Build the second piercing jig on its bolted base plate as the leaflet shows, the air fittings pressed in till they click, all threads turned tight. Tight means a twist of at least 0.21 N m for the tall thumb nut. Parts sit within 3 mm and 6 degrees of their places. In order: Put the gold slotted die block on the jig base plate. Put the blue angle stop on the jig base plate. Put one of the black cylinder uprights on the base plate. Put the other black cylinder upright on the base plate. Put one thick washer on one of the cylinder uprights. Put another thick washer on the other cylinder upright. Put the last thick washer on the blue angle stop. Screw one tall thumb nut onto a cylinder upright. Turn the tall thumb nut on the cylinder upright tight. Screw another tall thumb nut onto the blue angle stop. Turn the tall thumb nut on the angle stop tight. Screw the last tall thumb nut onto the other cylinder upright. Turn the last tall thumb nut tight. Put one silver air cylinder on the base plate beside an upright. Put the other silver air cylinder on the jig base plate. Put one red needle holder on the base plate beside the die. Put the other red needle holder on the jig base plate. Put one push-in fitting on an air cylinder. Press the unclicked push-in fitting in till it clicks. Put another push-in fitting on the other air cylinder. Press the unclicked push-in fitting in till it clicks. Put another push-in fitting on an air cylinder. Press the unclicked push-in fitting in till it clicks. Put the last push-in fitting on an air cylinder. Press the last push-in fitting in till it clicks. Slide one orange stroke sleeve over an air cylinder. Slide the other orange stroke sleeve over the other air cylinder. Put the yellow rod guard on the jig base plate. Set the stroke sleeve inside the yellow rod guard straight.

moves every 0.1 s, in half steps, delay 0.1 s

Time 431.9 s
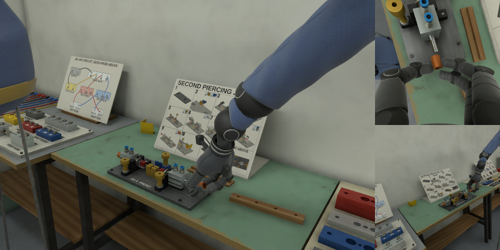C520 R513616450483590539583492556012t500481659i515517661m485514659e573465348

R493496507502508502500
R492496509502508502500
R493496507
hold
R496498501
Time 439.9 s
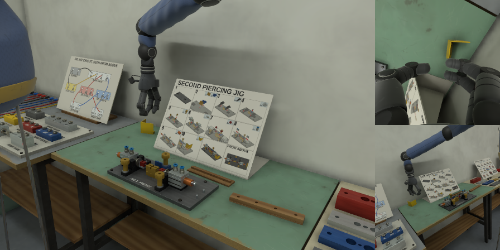C520 R457600577500600498531502595030t500473659i515526660m485526660e507475491

R494536523
R497524504
R500506498
hold
hold
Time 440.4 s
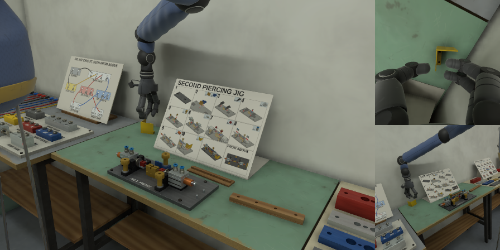C520 R456606585500600499531500595030t500473659i515526660m485526660e499479495

hold
hold
hold
R497522495t500507500i500495500m500495500
R493544493
R493548495i500495500m500495500e480530500
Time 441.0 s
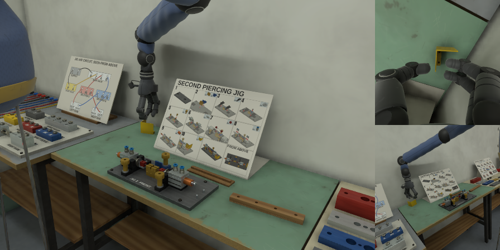C520 R456609585500600500531500595028t500475659i515525660m485525660e499480494

R496538497502500500500t500499499i500499499m500499499e483522503
R496520497t500505497i500495498m500495498
Rt500499500i500499500m500499500
Rt500505497i500494498m500494498
Rt500498501i500501501m500501501
